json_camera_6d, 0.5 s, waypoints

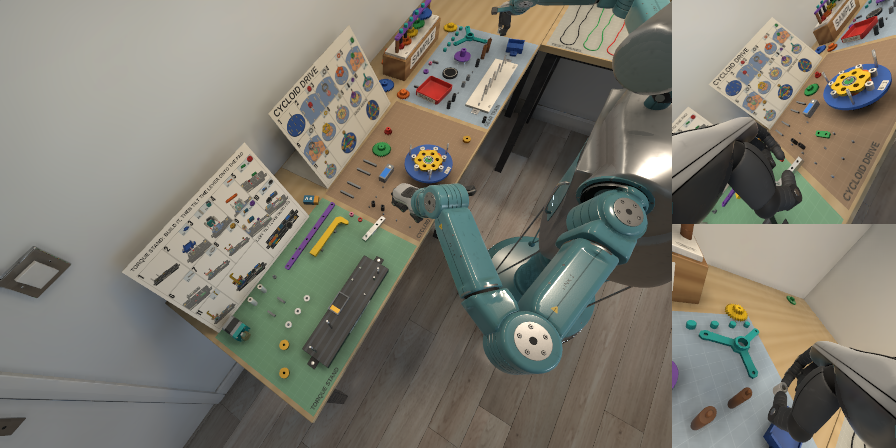R 611 -711 1271, 13 47 87, 12 -88 46, 2, tips 18 34 106, 19 57 108, 6 44 65. L 185 -30 893, 13 47 87, 63 64 -44, 9, tips 17 -30 106, 18 -65 108, 6 -43 74. Base. Camera 916, -13 -47 -87
{"right": {"position": [0.611, -0.711, 1.271], "rotation": [-0.984, -0.050, 0.169, 0.123, -0.881, 0.457], "gripper": 0.002, "thumb": [0.018, 0.034, 0.106], "index": [0.019, 0.057, 0.108], "middle": [0.006, 0.044, 0.065]}, "left": {"position": [0.185, -0.030, 0.893], "rotation": [0.770, -0.602, 0.212, 0.625, 0.644, -0.440], "gripper": 0.009, "thumb": [0.017, -0.030, 0.106], "index": [0.018, -0.065, 0.108], "middle": [0.006, -0.043, 0.074]}, "base": [0.000, 0.000, 0.000]}

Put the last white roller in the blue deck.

{"right": {"position": [0.567, -0.672, 1.200], "rotation": [-0.990, 0.110, 0.089, -0.054, -0.877, 0.478], "gripper": 0.000, "thumb": [0.018, 0.036, 0.105], "index": [0.019, 0.053, 0.106], "middle": [0.006, 0.044, 0.065]}, "left": {"position": [0.185, -0.029, 0.893], "rotation": [0.770, -0.602, 0.212, 0.625, 0.644, -0.440], "gripper": 0.009, "thumb": [0.017, -0.029, 0.106], "index": [0.018, -0.065, 0.108], "middle": [0.006, -0.043, 0.074]}, "base": [0.000, 0.000, 0.000]}
